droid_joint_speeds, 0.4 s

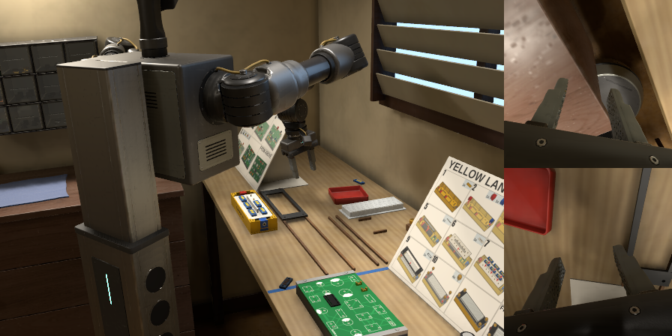R joints 98 9 -115 99 -69 -6 111, 533 -102 867, 18 -7 -98, -91 37 -19, 58. L joints 102 48 -118 137 -71 -8 8, 369 303 880, 0 0 -100, 21 -98 0, 47. Torso joints 715. Base. Camera -785 -954 1415, 74 60 -32, 61 -79 -6

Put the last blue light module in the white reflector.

[-0.11, 0.11, 0.09, -0.51, -0.02, -0.10, 0.69, 0.47, 0.00, 0.00, 0.00, 0.00, 0.00, 0.00, 0.00, 0.57, 0.001, 0.000, 0.000, 0.000]
